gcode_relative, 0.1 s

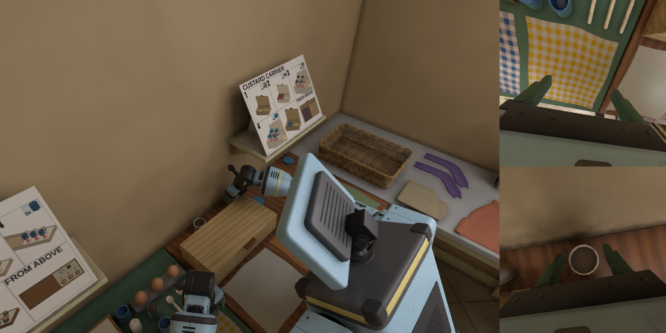R 787 -151 60, 49 2 -87, 5 -100 1, 73. L 401 342 149, 0 0 -100, 0 -100 0, 110. Base. Camera 15 581 1141, 51 -57 -65, -75 -67 0

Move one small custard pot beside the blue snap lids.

T1 G91 G1 X0.0 Y-0.2 Z-0.7
